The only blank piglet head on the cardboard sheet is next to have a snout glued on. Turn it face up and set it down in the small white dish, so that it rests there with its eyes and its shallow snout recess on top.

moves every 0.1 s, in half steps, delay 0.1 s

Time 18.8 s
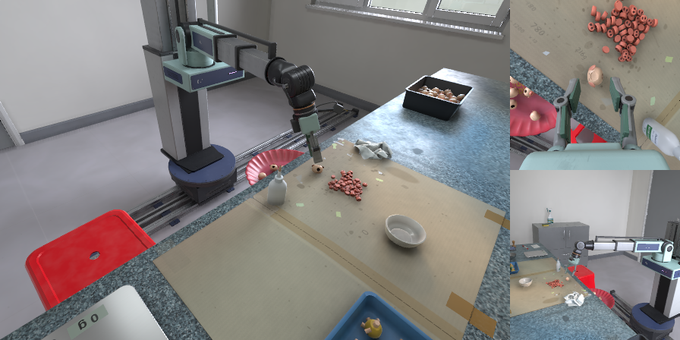C537 R548612424534591478500476403044e516562458

R515544489
R513534491
R508524495
R506514496
hold
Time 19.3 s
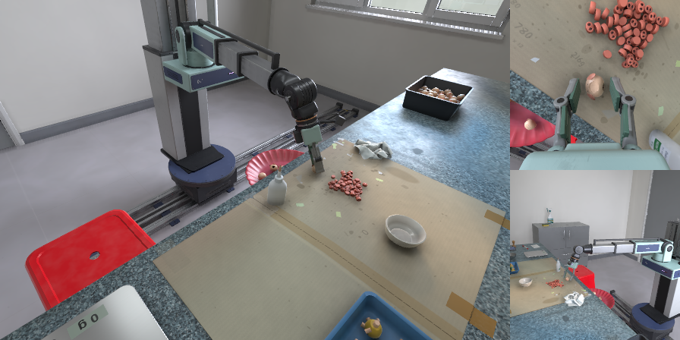C537 R551620422534591477499476403044e519568456

hold
R500502500500500500479
hold
hold
hold
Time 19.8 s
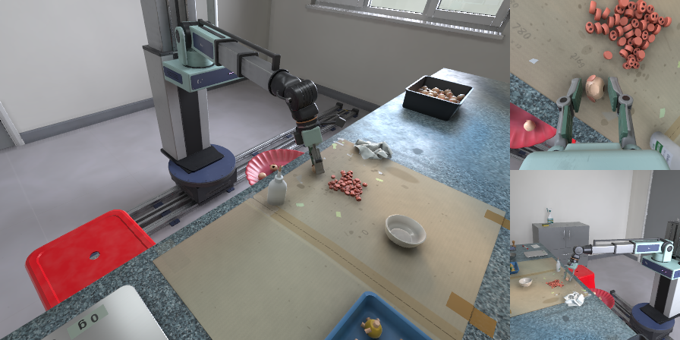C537 R551620422534591477499476403028e519568456

hold
hold
R498476500500522496500
R494456498501546490500
R488446493501578482500
R481456489504602474500
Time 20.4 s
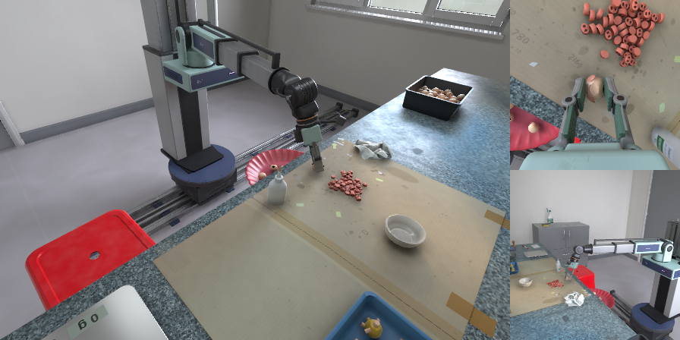C537 R550616421533590472484477404028e519564459

R475474484506616466500
R471486484507620460500
R471500482507620454500
R471508484505616452500
R477518486503604454500
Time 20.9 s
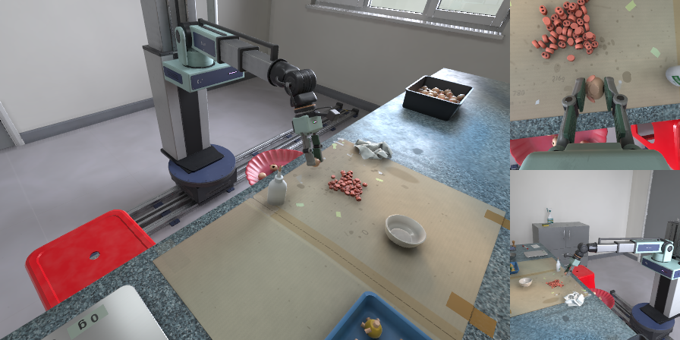C537 R546612419525585454420491440028e518564466

R481528491503586460500
R488536495502564468500
R492538497503544478500
R496532500503526486500
R498524500502514494500
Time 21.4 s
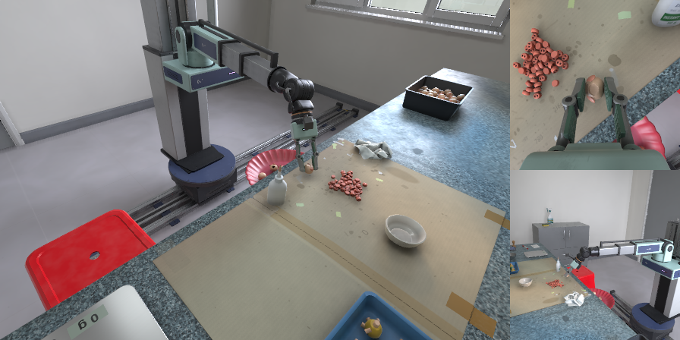C537 R542618417516581443402518497028e519572470

hold
R500508500500504498510
R500502500500502500503
R498498502500500500507
R495482508
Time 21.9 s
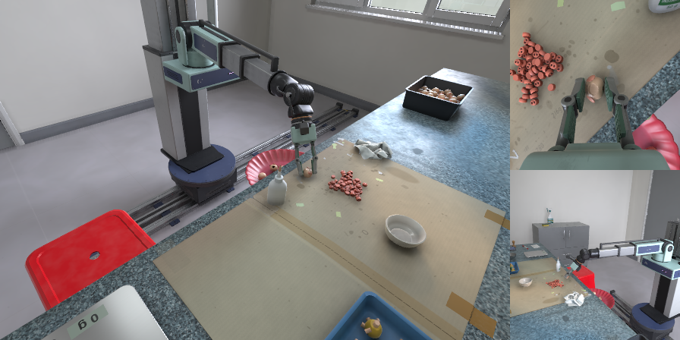C537 R542620417515581443402520501036e519573470

R495456518500500500514
R492428528
R492416532
R492434524
R497462512
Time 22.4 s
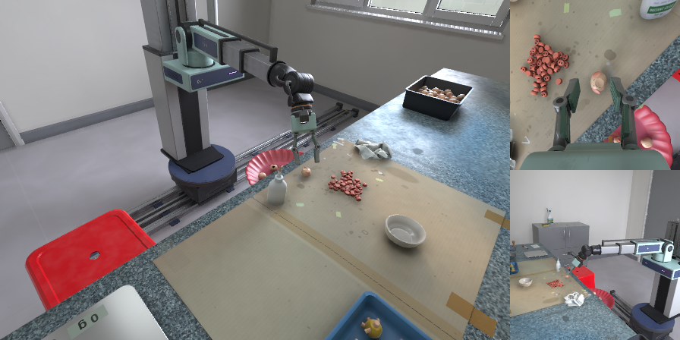C537 R541611420515581443402520501046e518565474

hold
R500498500
hold
hold
R502516498494504504497
R502534496485508507497
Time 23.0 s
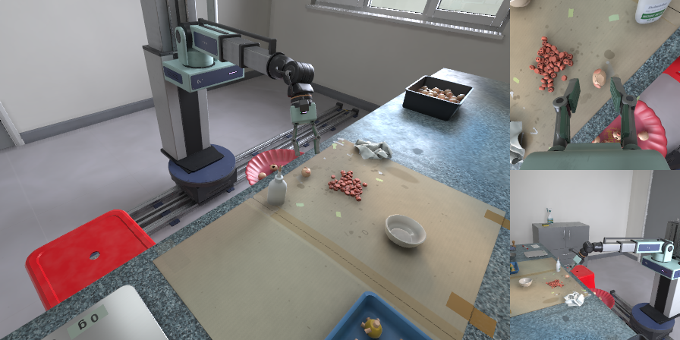C537 R540606422515581443402520501046e518562475

R505554492477514510500
R505560488473516512500
R505554484477514510500
R505544482483508507500
R503532484492504503500
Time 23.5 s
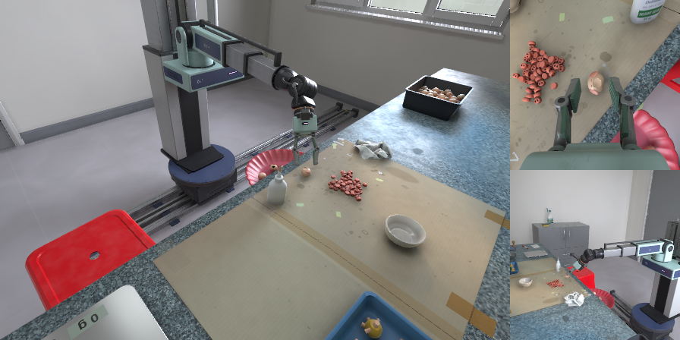C537 R541617420504572430401513508043e524575479

R501522486
R501514490
hold
hold
R500500500500500500481
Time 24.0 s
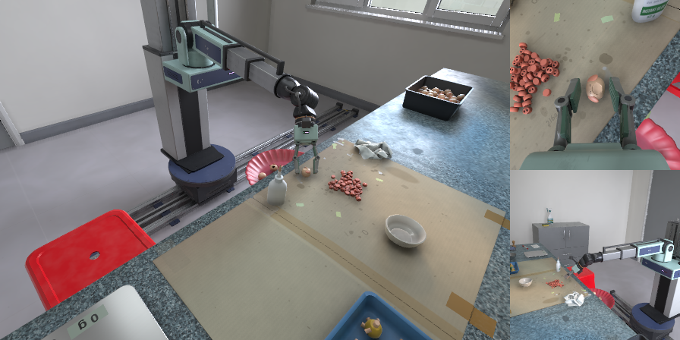C537 R541621417503570429401512509043e525579478

hold
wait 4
R500500500500500500496
hold
hold
R509478489502494502500
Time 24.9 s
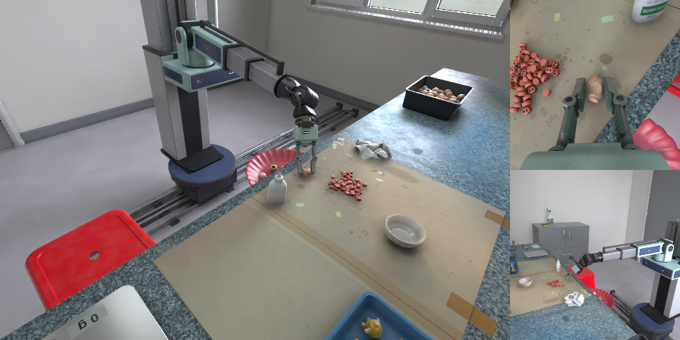C537 R541621417503570429401512509027e525579478

R520456475502490506500
R542440447501484508500
R563442424501480510500
R579450405503476510500
R585460398503476510500
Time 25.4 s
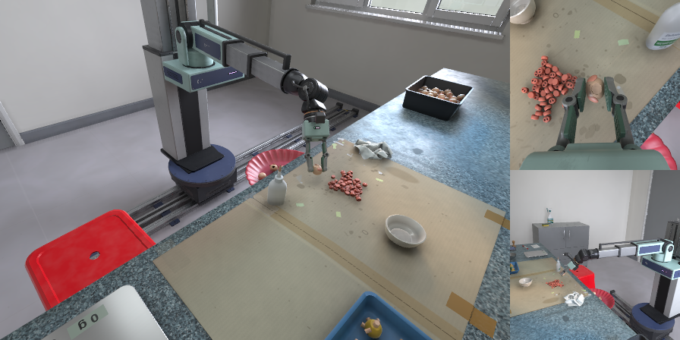C537 R550611406506571430400507498027e532569466

R588468392503476510500
R588474392501476510500
R588482390501478508500
R590486390501478508500
R590490390501478508500
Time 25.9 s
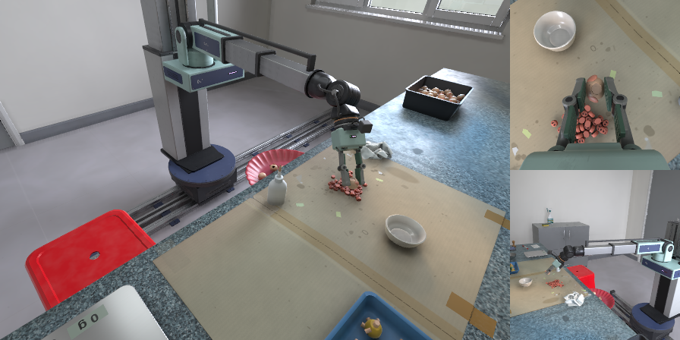C537 R569605384513574433402500481027e547564442

R590494390503476510500
R588500390503476510500
R585508394503474510500
R576518409501476510500
R559524428501478510500
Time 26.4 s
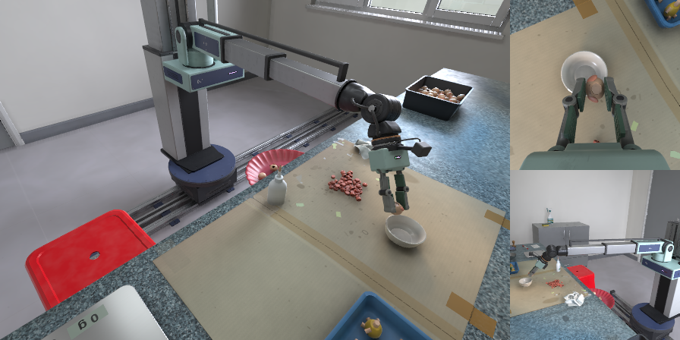C537 R587606362518576438407493465027e562563417

R537520456502484506500
hold
hold
hold
hold
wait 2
